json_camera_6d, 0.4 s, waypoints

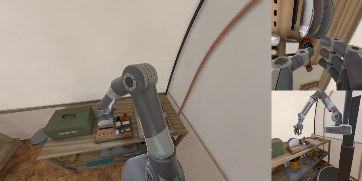R -240 227 856, -9 42 90, -35 -86 36, 12, tips 0 -18 175, 30 16 178, 0 17 178, -30 16 178. Base. Camera 959, 0 -77 -64
{"arm": {"position": [-0.240, 0.227, 0.856], "rotation": [-0.933, 0.280, -0.225, -0.347, -0.865, 0.363], "gripper": 0.012, "thumb": [0.000, -0.018, 0.175], "index": [0.030, 0.016, 0.178], "middle": [0.000, 0.017, 0.178], "ring": [-0.030, 0.016, 0.178]}, "base": [0.000, 0.000, 0.000]}

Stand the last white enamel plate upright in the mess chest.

{"arm": {"position": [-0.098, 0.174, 0.901], "rotation": [-0.718, 0.528, -0.453, -0.666, -0.711, 0.227], "gripper": 0.013, "thumb": [0.000, -0.019, 0.175], "index": [0.030, 0.017, 0.178], "middle": [0.000, 0.017, 0.178], "ring": [-0.030, 0.017, 0.178]}, "base": [0.000, 0.000, 0.001]}
